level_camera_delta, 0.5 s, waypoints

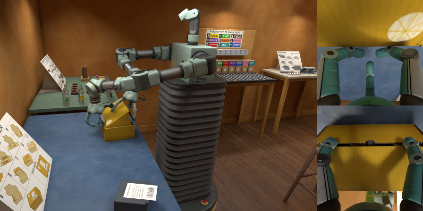R -183 545 1307, -31 95 -11, -14 -16 -98, 142, tips 0 -81 147, 70 40 147, -71 41 147. L -329 592 1204, 4 100 1, 77 -2 -64, 26, tips 0 21 133, 18 -11 132, -18 -10 132. Base. Camera 660, 2 35 94, 100 -5 0

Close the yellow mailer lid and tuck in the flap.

R484509494507501478500t500499500i496501501m500500500 L501500500500501500502t500500500i504502501m500500500 B500500500
